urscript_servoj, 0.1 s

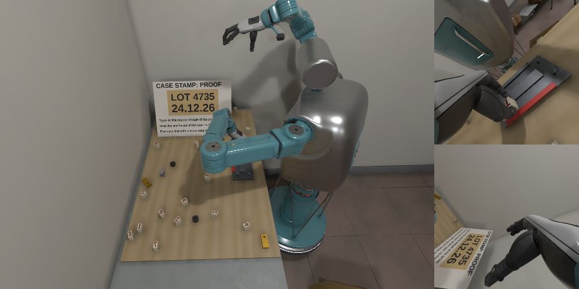R joints 149 3 -70 80 -99 93 -139, 444 66 523, 44 -12 -89, 76 58 30, 96, tips 15 -12 123, 21 106 124, 4 106 125. L joints 106 57 -103 125 113 -75 -82, 348 204 64, 14 10 -98, 80 58 17, 9, tips 14 -31 124, 15 -66 125, 6 -44 66. Torso joints 217. Base. Camera -32 900 925, 41 -57 -72, -82 -57 -1
servoj([2.6034, 0.0581, -1.2207, 1.4035, -1.7286, 1.6306, -2.4299]) # right
rq_move(0) # right
set_thumb([0.015, -0.012, 0.123]) # right
set_index([0.021, 0.106, 0.124]) # right
set_middle([0.004, 0.106, 0.125]) # right
servoj([1.8472, 0.9865, -1.7964, 2.1774, 1.9741, -1.3134, -1.4231]) # left
rq_move(231) # left
set_thumb([0.014, -0.031, 0.124]) # left
set_index([0.015, -0.066, 0.125]) # left
set_middle([0.006, -0.044, 0.066]) # left
set_torso([0.217])
set_base([0.000, 0.000, 0.0000])

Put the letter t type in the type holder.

servoj([1.8334, 0.9816, -1.8022, 2.1770, 1.9585, -1.3013, -1.4216]) # left
rq_move(255) # left
set_thumb([0.014, -0.036, 0.123]) # left
set_index([0.015, -0.060, 0.124]) # left
